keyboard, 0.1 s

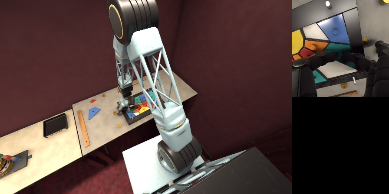R -147 819 510, -3 100 0, -99 -3 -16, 14, tips 0 -21 157, 30 98 175, 0 17 160, -30 98 176. Base. Head -24 52. Camera 1705, 0 79 62, 100 0 0

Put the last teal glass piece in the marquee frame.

> z7 index 0 7 -4 ring 0 7 -4
